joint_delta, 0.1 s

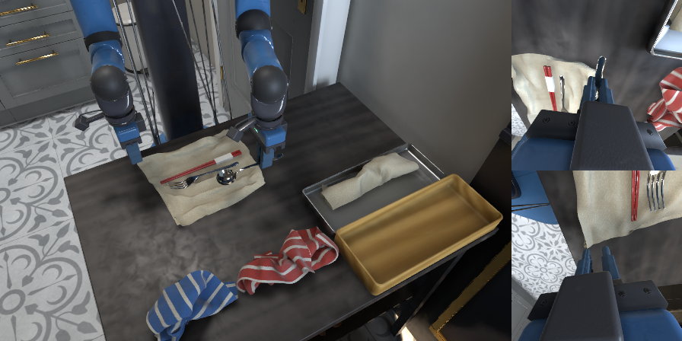R joints 7 -12 122 0 -110 -97, 350 -250 55, 0 0 -100, 100 -1 0, 21. L joints -22 24 83 2 -105 111, 540 25 78, 0 -4 -100, 100 -3 1, 9. Torso joints 650. Base. Camera 1106 -290 790, -58 30 -76, 46 89 -1

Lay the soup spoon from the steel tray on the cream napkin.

L465473529516504544497 B500500500
